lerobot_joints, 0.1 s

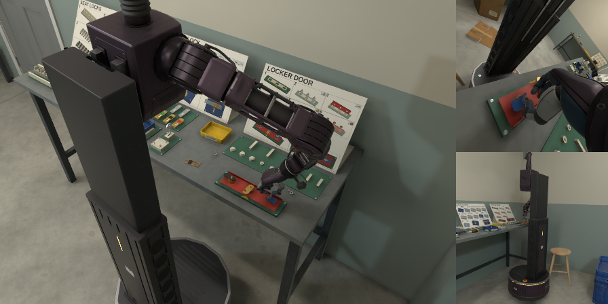R joints 45 59 -103 79 -59 49 51, 270 -275 851, 1 1 -100, -55 84 0, 6, tips 15 26 90, 15 52 92, 6 37 62, -8 34 56, -18 33 50. Torso joints 870. Base. Camera -435 -694 1803, 55 48 -68, 65 -76 0
{"j1.pos": 45.1, "j2.pos": 58.6, "j3.pos": -103.1, "j4.pos": 79.4, "j5.pos": -59.4, "j6.pos": 49.0, "j7.pos": 51.4, "grip.pos": 7, "thumb_x.pos": 14.7, "thumb_y.pos": 26.0, "thumb_z.pos": 90.2, "index_x.pos": 15.1, "index_y.pos": 52.4, "index_z.pos": 91.5, "middle_x.pos": 5.6, "middle_y.pos": 36.7, "middle_z.pos": 62.2, "ring_x.pos": -7.9, "ring_y.pos": 34.2, "ring_z.pos": 55.5, "little_x.pos": -18.2, "little_y.pos": 32.7, "little_z.pos": 50.3, "t1.pos": 870.0, "forward.pos": 0.0, "left.pos": 0.0, "turn_left.pos": 0.0}

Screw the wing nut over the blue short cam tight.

{"j1.pos": 51.2, "j2.pos": 52.0, "j3.pos": -108.6, "j4.pos": 79.2, "j5.pos": -74.0, "j6.pos": 62.0, "j7.pos": 40.9, "grip.pos": 7, "thumb_x.pos": 14.7, "thumb_y.pos": 26.0, "thumb_z.pos": 90.2, "index_x.pos": 15.0, "index_y.pos": 52.6, "index_z.pos": 91.4, "middle_x.pos": 5.5, "middle_y.pos": 36.6, "middle_z.pos": 61.6, "ring_x.pos": -8.0, "ring_y.pos": 34.2, "ring_z.pos": 55.6, "little_x.pos": -18.1, "little_y.pos": 32.7, "little_z.pos": 49.8, "t1.pos": 870.0, "forward.pos": 0.0, "left.pos": 0.0, "turn_left.pos": 0.0}
